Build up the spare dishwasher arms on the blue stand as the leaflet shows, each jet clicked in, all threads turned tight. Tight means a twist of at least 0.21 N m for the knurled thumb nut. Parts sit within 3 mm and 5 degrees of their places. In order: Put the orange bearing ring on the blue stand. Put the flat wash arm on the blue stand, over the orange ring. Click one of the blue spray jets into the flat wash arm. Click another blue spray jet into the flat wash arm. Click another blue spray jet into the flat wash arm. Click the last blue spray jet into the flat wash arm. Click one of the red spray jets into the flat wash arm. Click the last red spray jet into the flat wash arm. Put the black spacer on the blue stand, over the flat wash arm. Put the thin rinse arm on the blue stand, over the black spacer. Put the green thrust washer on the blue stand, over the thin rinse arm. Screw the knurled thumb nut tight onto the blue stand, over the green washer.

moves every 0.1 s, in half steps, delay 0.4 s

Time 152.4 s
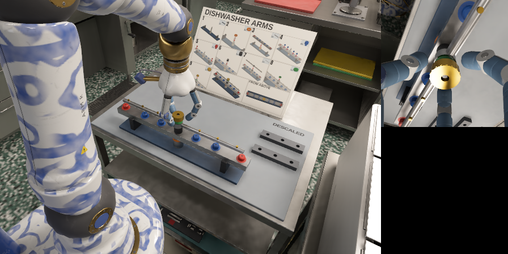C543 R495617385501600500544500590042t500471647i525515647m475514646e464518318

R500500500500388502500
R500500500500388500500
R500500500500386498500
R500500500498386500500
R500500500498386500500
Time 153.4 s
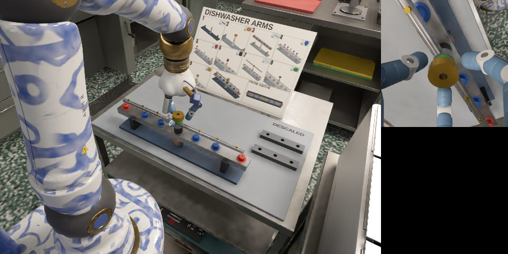C543 R495617385500600500401500488042t500471647i525515647m475514646e465518318

R500500498502484500500
hold
hold
hold
Rt500506500i495497500m505497500
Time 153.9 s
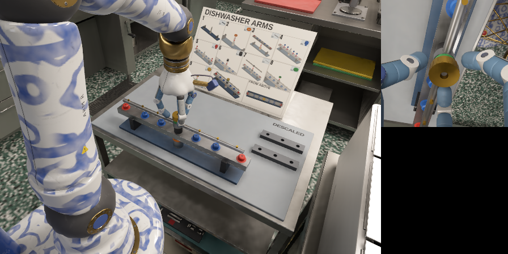C543 R495617385500600500431500427042t500471647i525515647m475514646e465518318

Ri491495500m509495500
Rt500506500i496497500m504498500
Rt500501500i495497500m504497500
Rt500504498i496498498m503498498
R500500500t500510496i489494495m510494495
Rt500514494i485491492m514492493
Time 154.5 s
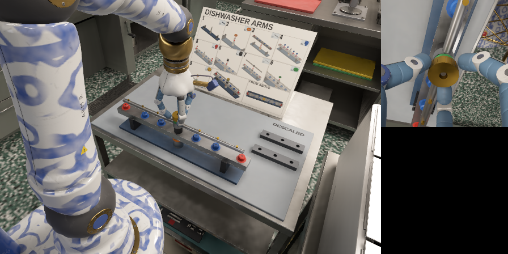C543 R495617385500600500432500427031t500476647i520512647m480511647e464518318

Rt500511496i489493494m510494495
R500498500500526500500
R500498500500574500500
R500498500500606500500
R500498500500616500500i488493494m510494495
R500498498500618500500t500512495i486492493m512493494
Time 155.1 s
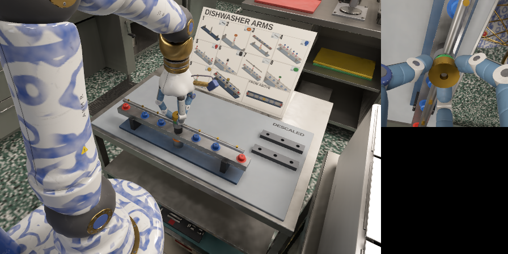C543 R495617385500600500430500429025t500478646i518510646m483510645e464518318

R500498498502618500500t500514494i485491492m513492493
R500498498502618500500i484491491m514491492
R498498498500618500500
R498498498500618500500m515491492
R498498498500618500500
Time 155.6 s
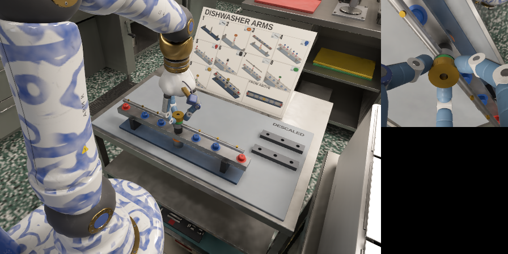C543 R496617385500600500402500520025t500478646i518510646m483510645e465518318

R498498498502618500500
R498498498502618500500
R498498498502618500500
R498498498500618500500
R498498498500618502500
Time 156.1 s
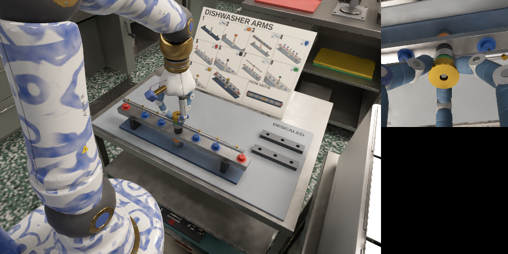C543 R496617385501600499474501597025t500478646i517511646m483510646e464518318

R498498498502618500500i485489491
R498498498502618500500
R498498500502618500500
R498498500502618500500
R498498500502618500500
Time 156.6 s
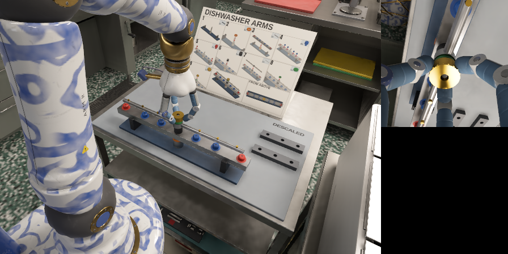C543 R496617385500600499575500566025t500479646i517511646m483510646e465518318

R498498500500618500500
R498498500500618500500
R498498500502618500500
R498498500502618498500
R498498500500618500500
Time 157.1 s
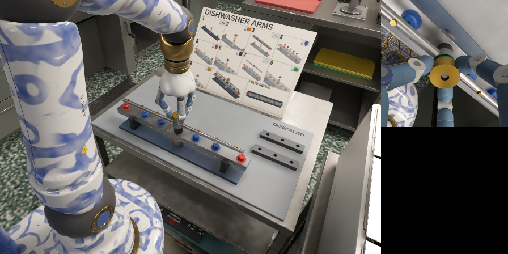C543 R496617385500600500593500463025t500479646i518511646m483511646e464518318

R498498500500618500500
R500498500502592500500
R500498500500544498500
Rt500510496i486492493m511491494
R500498500500500500500t500508496i488493494m508493495
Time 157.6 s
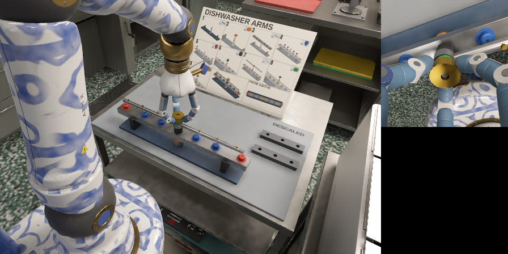C543 R495617385500600500508500400025t500479646i518511646m484510645e464518318

hold
hold
hold
hold
R498496500
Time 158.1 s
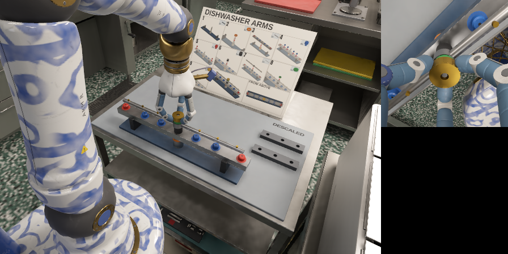C543 R495617385500600500478500403025t500478646i518510646m483510645e464518318

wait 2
Rt500508497i490495495m507494496
R500496500500496500500t500503499i497498499m502498499
R500496500500486500500t500499500i501500500m499500500
R500496500500470500500t500499500i501500500m499501500
R500498500500436500500t500498500i502500500m499501500
R500500500498406500500t500497500i502501500m498502500
R500500500498390500500t500496500i504502500m496503500
R500500500500386500500i505503499m495503500
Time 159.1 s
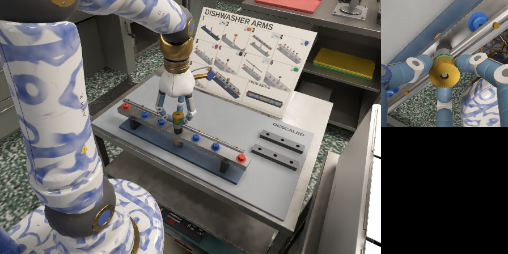C543 R495617385500600500482500402028t500477646i519511646m482510646e464518318

R500500500500386500500t500497500i504502500
R502500500498388500500i502501500m497501501
R502500500498388500500
R500500500498386502500
R500498500500386502500
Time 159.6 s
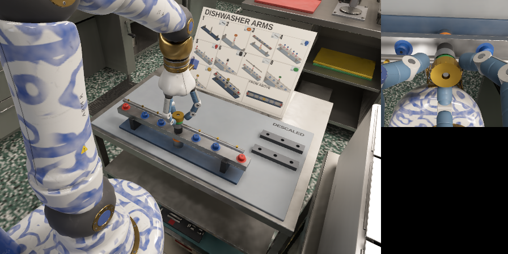C543 R495617385500600500562500421037t500473646i523513646m478513646e464518318

R500498500500386500500
R500500500500386500500
R500500500498386500500
R500500500498388500500
R500500500498388500500
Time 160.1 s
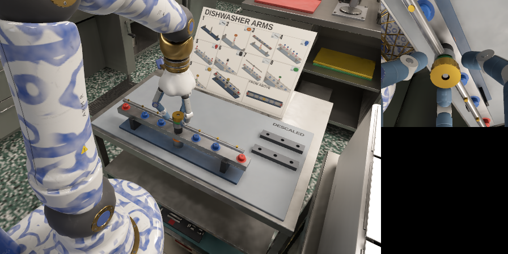C543 R496617385500600500599500516042t500471646i525514646m475514647e464518318

R500500500500386500500
R500500500500386500500
R500498500498386500500
R500498500498386500500
R500500500498388500500
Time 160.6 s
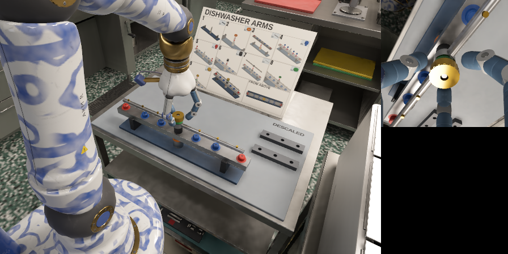C543 R495617385500600500534500594042t500471646i525514646m475514647e464518318

R500500500500388500500
R500500500500386500500
R500500500498386500500
R500500500498386500500
R500500500500386500500
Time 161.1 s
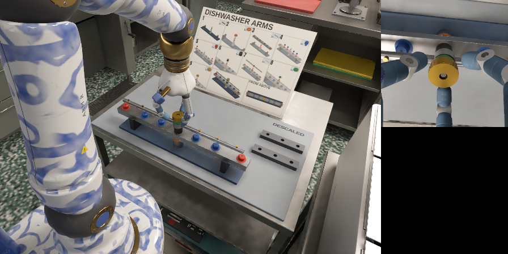C543 R495617385500600500434500575042t500471646i525514646m475514647e464518318

R500500498500388500500
R500498498498394500500
R500498500498424500500
R500500500500460500500
R500500500502484500500
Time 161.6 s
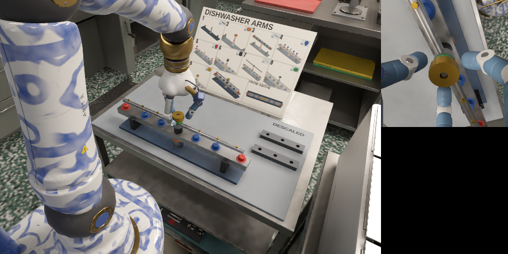C543 R495617385500600500403500478042t500471646i525514646m475514647e464518318

hold
R502500500500500500500
hold
R500500500t500502500i498499500m503499500
Rt500508500i493496500m505498500
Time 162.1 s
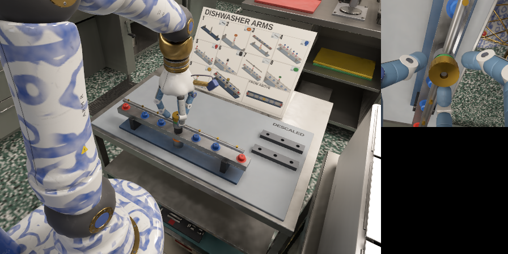C543 R495617385500600500432500427042t500471646i525514646m475514647e464518318

Rt500510500i491495500m505498500
Rt500504500i496498500m505497500
Ri496498500m505497500
Rt500503498i496498498m504497498
Rt500509496i490494495m509495495
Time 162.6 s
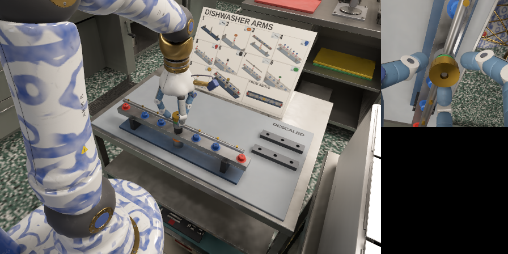C543 R495617385500600500432500427037t500474646i523513646m477513647e464518318

Rt500511496i488493494m511494494
R500498500500508500500
R500498500500548500500
R500498500500592500500
R500498500500614500500t500510496i488492494m510493495
R500498498500618500500t500511495i486491492m512492493
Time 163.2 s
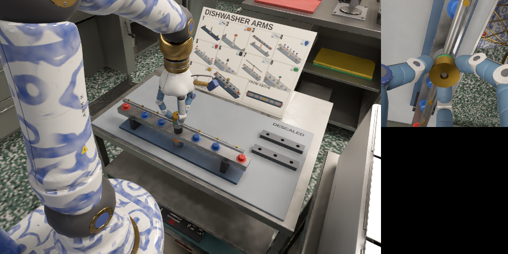C543 R495617385500600500432500427026t500479646i518510646m482510646e464518318

R500498498502618500500t500513494i484490491m514491492
R500498498502618500500m515491492
R500498498500618500500
R498498498500618500500
R498498498500618500500
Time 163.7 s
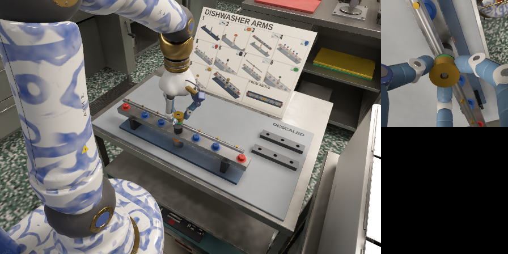C543 R496617385500600499400500498025t500479646i518510646m482510646e465518318

R498498498500618500500
R498498498500618500500
R498498498502618500500
R498498500502618500500
R498498500502618500500
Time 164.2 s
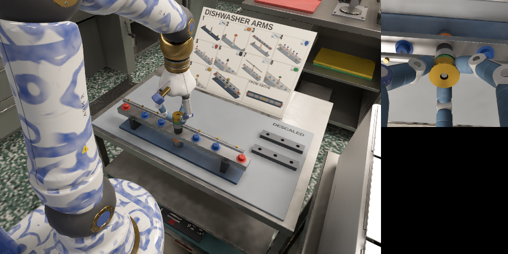C543 R496617385500600500454501589025t500479646i517510646m482510646e464518318

R498498500500618500500
R498498500500618500500
R498498500502618500500
R498498500502618500500
R498498500500618500500i485488492
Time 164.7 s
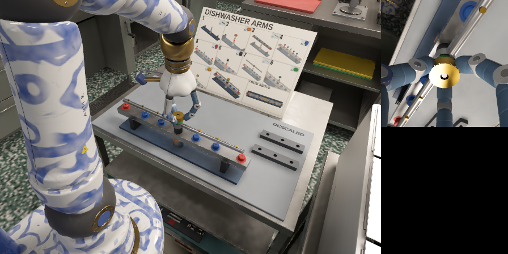C543 R496617385500600500559500581025t500480646i517510646m482510646e464518318

R498498500500618500500
R498498500502618498500
R498498502502618498500
R498498502500618500500
R500498502500618500500i483489490m514490492
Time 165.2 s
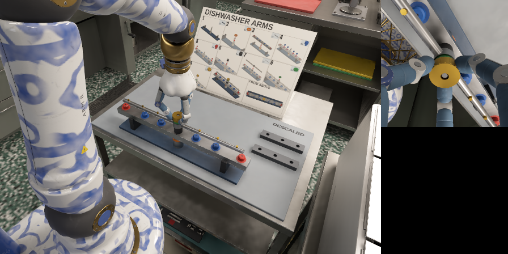C543 R496617385499600500599500484025t500480646i518510646m482511646e464518319

R500498500502618500500
R500498500502610500500
R500498500500568500500
R500498500500524500500
R500498500500504500500t500511496i486491493m511492494
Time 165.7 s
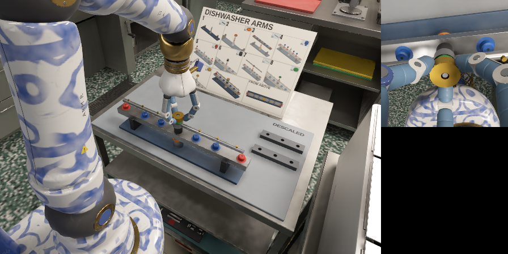C543 R495617385500600500530500404025t500480646i519510646m483511646e464518318

Rt500509497i489492494m508493496
Rt500507498i491494496m506495497
R500498500500498500500t500502499i497498499m502498499
R500500500500494500500t500500499i501500500m500501500
R500500500498486500500t500499500i501500500m499501500
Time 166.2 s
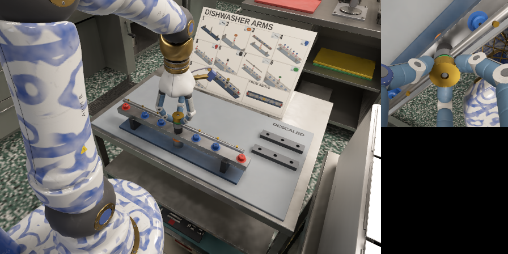C543 R495617385500600500477500403025t500479646i518510646m483510646e464518318

R500500500498472500500t500498500i501500500m499501500
R500500500500440500500t500498500i502501500m498501500
R500500500500410500500t500495500i505503500m496503500
R500500500500396500500t500495500i505503499m495503500
R502500500500392500500m496502500
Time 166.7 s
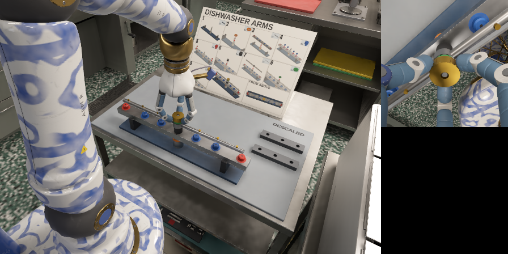C543 R495617385500600499485500401029t500478646i520511647m481511646e464518318

R502500500498392500500t500498500i502501500
R500500500498394500500
R500500500500394500500m499500500
R500500500500392502500i499500500
R500500500498392500500
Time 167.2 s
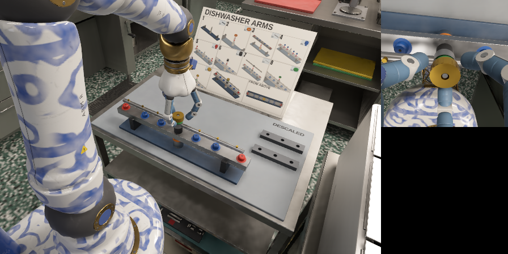C543 R496617385500600500566500425040t500472646i525514646m476514646e464518318

R500500500498394500500
R500498500500394500500
R500498500500392500500
R500500500498392500500
R500500500498392500500
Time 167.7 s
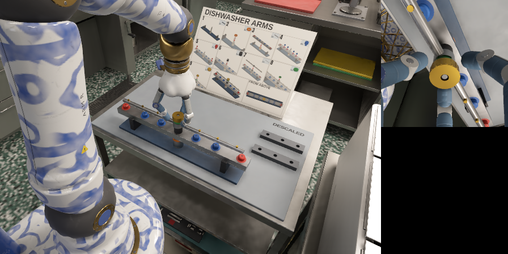C543 R496618385500600500599500516041t500471646i525514646m475514646e464518319

R500500500498394500500
R500500500498394500500
R500500500498392502500
R500500500500398502500
R500500500500428500500
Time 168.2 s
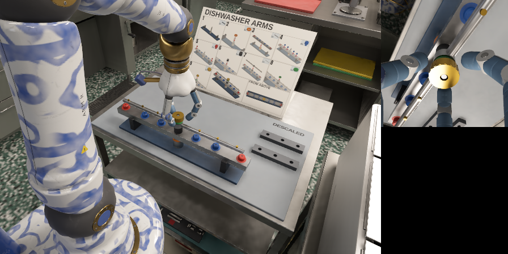C543 R496617385500600500539500592041t500471646i525514646m475514646e464518318

R500498500500462500500
R500498500500484500500
hold
hold
hold
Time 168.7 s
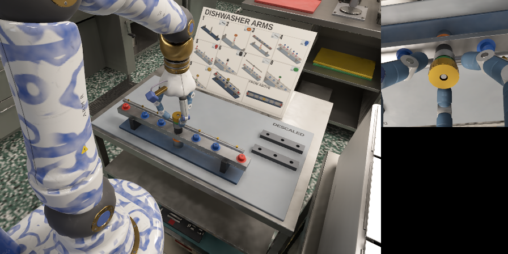C543 R495618385500600500458500591041t500471646i525514646m475514646e464518318

hold
hold
R500502500
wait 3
Rt500505500i496498500m504498500
hold
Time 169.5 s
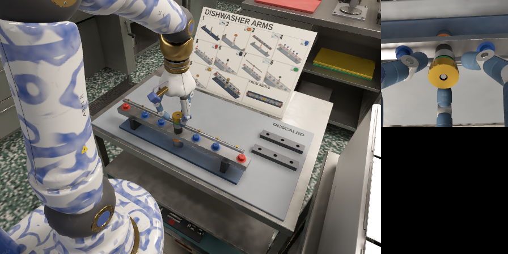C543 R495618385500600500455500589041t500471646i525514646m475514646e464518318

Ri496498500m504498500
Rt500505500i496498500m504498500
Ri496498500m504498500
Rt500499500i496498500m504497500
R500500500t500499500i496497500m500499500
Ri499499500m499500500
Rt500509497i492495496m509495496
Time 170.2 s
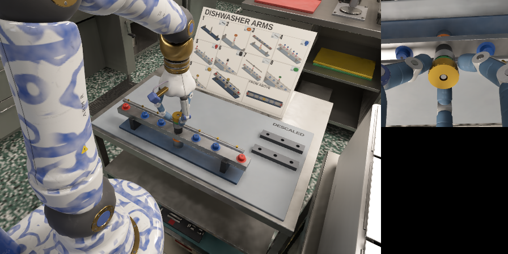C543 R496618385500600500455500589031t500476647i521512646m479512646e464518318

Rt500514495i486492492m517491492
R502500500500522500500m516491493
R500500500500564500500t500513494i485491491m517491491
R500500500500592500500m515490492
R500498500500600500500t500514494i483491491m516489491
R500498500500600500500t500515493i481490489m518488489
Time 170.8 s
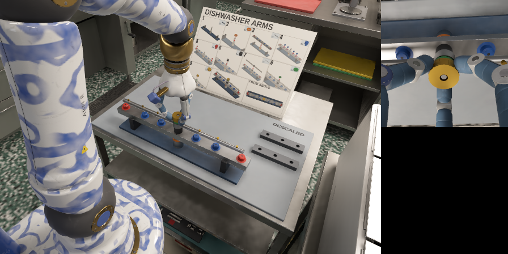C543 R496618385500600500456500590025t500479646i517510646m482511646e464518318

R500498498502602500500t500517492i479489488m521487488
R500498498502602500500t500518492i478488487m522487487
R500498500500602500500
R500498500500602500500t500517492
R500498500500602500500
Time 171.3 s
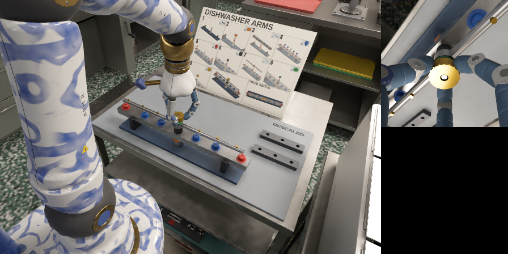C543 R496618385500600499539501592025t500479646i517510646m482511646e465518319

R500498500502600500500
R500498500502600498500
R500498498500602500500
R500498500500602500500
R500498500500578500500
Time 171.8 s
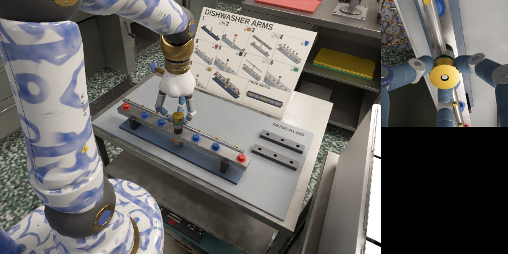C543 R496618385500600499598501521024t500479646i517510646m483511646e465518319

R500498500500538500500i477489487m521486487
Rt500512495i482494492m514489492
Rt500514494i480493490m515487491
Rt500516493i478492488m518485489
R500498498500520500500t500517491i475491486m520484487
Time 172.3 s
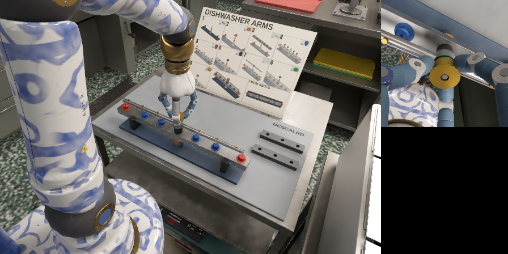C543 R496618385499600500582500443024t500479646i518509646m484512646e464518319

R500498498500554498500
R500498500500556498500
R500498500500530500500t501517492m519484487
hold
R500498498
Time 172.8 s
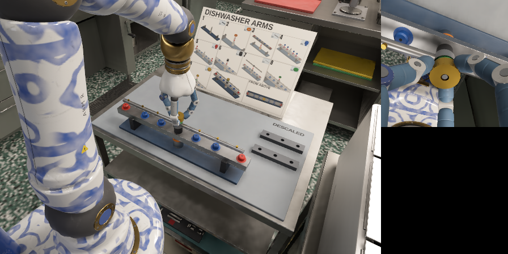C543 R496618385500600500574500433024t500479646i518509646m484512646e464518319

Rt501517492i474493486m518482487
hold
R500498498500506500500
R500498498500536500500t501517492i474494486m518481487
R500498498500562500500
R500498498500546500500t501517492i473496486
R500498498500518500500t501516492m517479486
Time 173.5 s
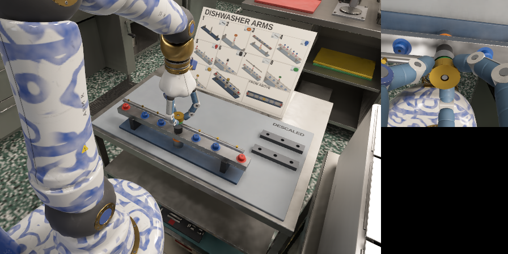C543 R496618385500600500559500419024t500480646i518508646m484513646e464518319

Rt501516492i473499486
hold
R498498498500506500500t501516492i472500486m516477486
R500498498500524500500t501516492i472501487
R500498498500538500500t501516492
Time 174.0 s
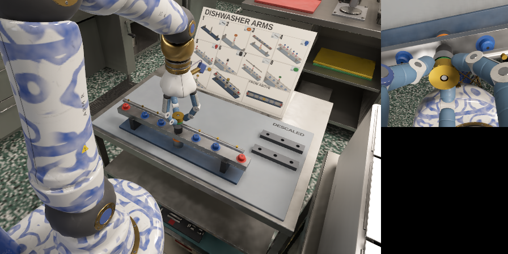C543 R496618385500600500532500405023t500480646i518506646m485514646e464518319

R500498498500530500500t501516492m516476486
Rt501516492i472503487m515475486
Rt501516492
Rt501516492
R498498500500506500500t502516492m515474486
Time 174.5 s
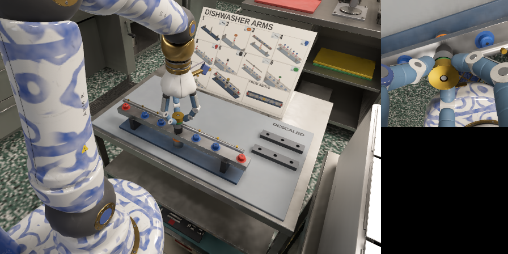C543 R496618385500600500518500402023t500480646i518506645m484514646e464518319

R498498500500524500500t502516493
R500498498500540500500t502516493m514473486
R500498498500530500500t502516492m514472485
Rt502516492
R498498500t502517492
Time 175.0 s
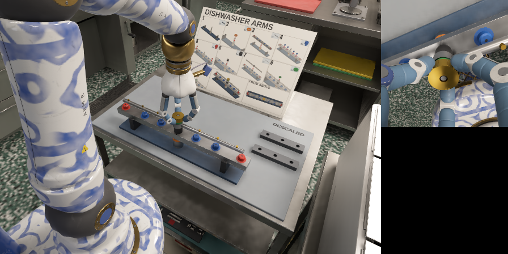C543 R496618385500600500512500401023t500480646i517506645m484514646e465518319

R498498500500504498500t502517492
Rt502516492
Rt502516492
Rt501512495i479500491m514480489
R498496500t500504499i493500498m505493498
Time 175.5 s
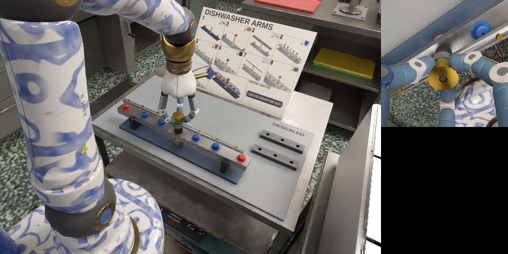C543 R496618385499600500495500400023t500480646i517505645m484514646e465518319

Rt500499500i500501500m499500500
R500496500t500499500i500502500m498500500
R500496500t500498500i500502500m497500500
R500496498t500498499i501502499
R500496498t500495500i505505500m495501500
R500492500t500489500i511511500m490503500
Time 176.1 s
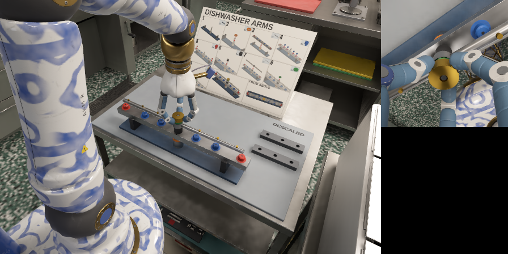C543 R496618385500600500494500400025t500479646i519504646m484515647e464518319

R500490500t500489501i511511501m488503500
R500492500t500492500i507508500
Rt500496500i503504500
Rm498500500
hold
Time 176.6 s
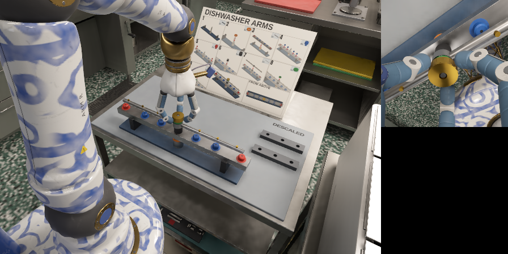C543 R496617385500600500493500400038t500473646i524510646m478516647e464518318

R500498500t500497500i502502500m497501500
R500480500t500493500i506504500m494503500
R498460498m494503500
R493448487
R486442477
R481428466
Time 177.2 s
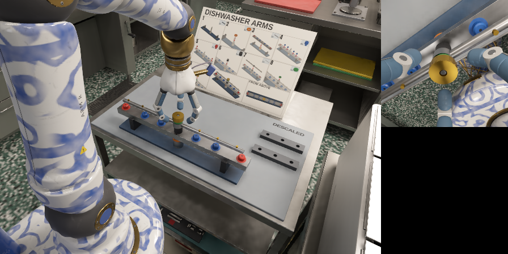C543 R496615385500600500493500400056t500464646i532518646m469518647e464518318

R478416460
R479422464
R483440471
R491468485
R497490494
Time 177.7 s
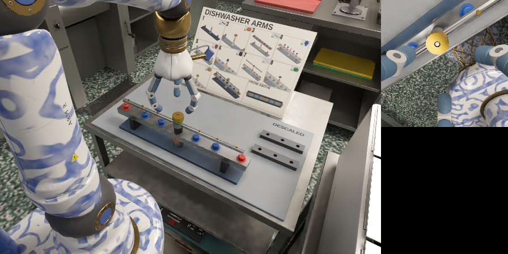C543 R493601380501600500493500400069t500457646i537521646m463521647e459517308

hold
hold
hold
hold
hold
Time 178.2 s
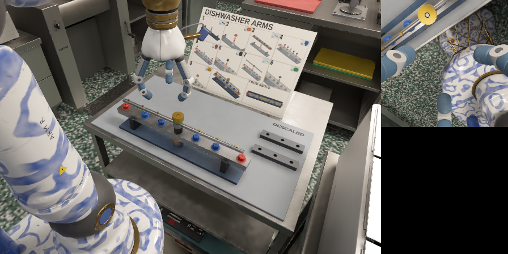C543 R490588374501600500493500400069t500457646i537521646m463521647e455518300

hold
hold
hold
hold
hold
